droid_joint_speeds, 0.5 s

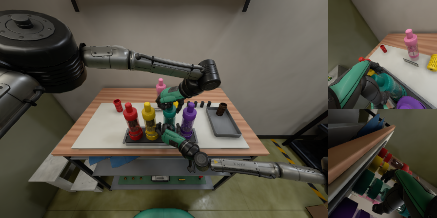R joints 53 51 -94 121 -53 -40 22, 467 -25 97, 99 1 -11, -1 100 0, 73, tips 15 3 125, 24 90 126, 7 91 125, -10 40 66, -21 39 60. L joints 113 0 -107 85 84 -106 147, 471 -27 208, 11 1 -99, -41 -91 -5, 50, tips 14 -14 124, 24 -78 125, 7 -80 125, -10 -43 56, -22 -42 51. Torso joints 299. Base. Head 0 38. Camera 117 0 521, 75 0 -67, 0 -100 0

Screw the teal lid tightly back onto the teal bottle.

[0.00, 0.00, 0.00, 0.00, 0.00, 0.00, 0.00, 0.24, 0.000, 0.000, 0.000, 0.000, 0.000, 0.000, 0.000, 0.000, 0.000, 0.000, 0.000, 0.000, 0.000, 0.000, 0.000, -0.10, -0.09, 0.06, -0.41, 0.17, -0.11, -0.45, 0.63, 0.000, 0.000, 0.000, 0.000, 0.000, 0.000, 0.000, 0.000, 0.000, 0.000, 0.000, 0.000, 0.000, 0.000, 0.000, 0.000, 0.000, 0.000, 0.000, 0.00, 0.00]
